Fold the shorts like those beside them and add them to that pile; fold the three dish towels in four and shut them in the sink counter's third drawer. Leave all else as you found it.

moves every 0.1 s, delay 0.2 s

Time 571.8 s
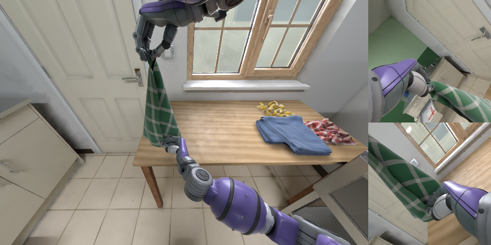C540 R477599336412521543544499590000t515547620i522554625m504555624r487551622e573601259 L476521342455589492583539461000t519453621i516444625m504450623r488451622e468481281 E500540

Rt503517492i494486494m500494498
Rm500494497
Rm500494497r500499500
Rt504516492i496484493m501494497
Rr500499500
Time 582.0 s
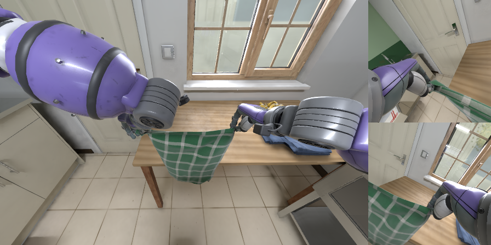C540 R540573326480594526497473596000t506550619i518546623m504558627r487548622e619543257 L463574324487598514580519443000t519453621i516444625m504451623r488451622e423502292 E500540

R501511500 L499511501495489501500e512503506
R501511500499500499500 L499511501495489501500e512501505
R500512500 L498511501495489501500e513499504
R500512500 L498511501495489501500e512503505
R501512500 L498511501495489500500e508506505
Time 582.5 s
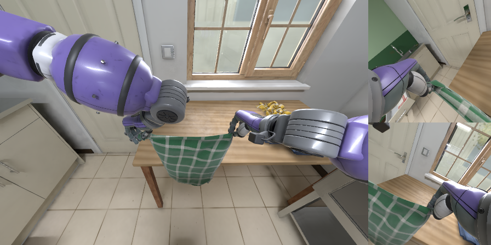C540 R539579326481595525496474596000t506550619i518546623m504558627r487548622e618545257 L463580324485599503589515458000t519453621i516444625m504451623r488451622e430504295 E500540

R501512500499500500500 L499511501495490500500
R500511500 L499510501495490500500
R500511500 L498511501495489501500
R500512500499501499500 L498511501495489501500
R500512499 L499511501495489501500
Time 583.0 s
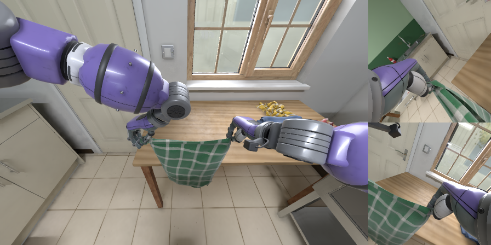C540 R539585326481595524496475597000t506550619i518546623m504558627r487548622e618547257 L463586324486599491596512476000t519453621i516444625m504451623r488451622e433508298 E500540

R500511499 L499511501495490500500
R501512499499500500500 L498511501495490500500
R500512500 L498511501495489500500
R500512500 L499511501495489501500
R500511500499500500500 L499510501495490501500
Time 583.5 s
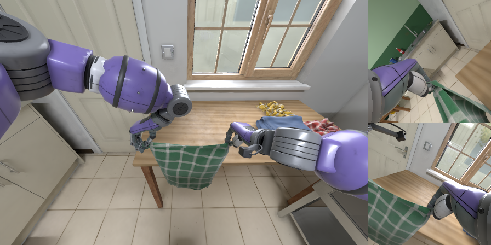C540 R539591326482596523497476597000t506550619i518546623m504558627r487548622e617549258 L463592324488597481599510491000t520453621i516444625m504451623r488451622e436515301 E500540

R501507500 L499506500497494500500
hold
L499500500
L499500500499499501500
hold
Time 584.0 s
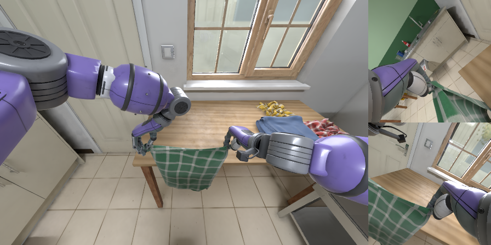C540 R539594326482596522497477597000t506550619i518546623m504558627r487548622e617551258 L463595324491596474600510501000t520453621i516444625m504451623r488451622e437518302 E500540

hold
hold
hold
hold
hold
